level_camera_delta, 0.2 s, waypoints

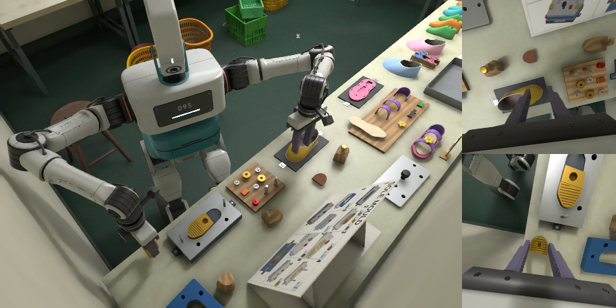R -279 894 377, 0 100 0, 73 0 -69, 48. L 214 835 709, 0 100 0, -80 0 -60, 44. Base. Camera 954, -3 77 63, 100 4 0

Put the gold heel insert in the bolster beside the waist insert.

R526455516500500500494 L500500500500500500500 B500500500
